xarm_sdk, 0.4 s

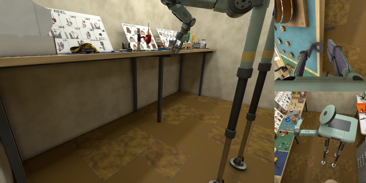R 743 -150 785, 46 9 -88, -87 -16 -47, 46. Base. Camera -111 862 802, 78 -55 -30, -58 -82 -2
arm.set_servo_cartesian([743.1, -150.5, 785.2, -151.9, 0.0, -79.4])
arm.set_gripper_position(323)
base.move(0.0, 0.0, 0.0)

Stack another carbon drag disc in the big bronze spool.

arm.set_servo_cartesian([747.0, -149.4, 790.7, -151.9, 0.0, -79.3])
base.move(0.1, 0.0, 0.0)
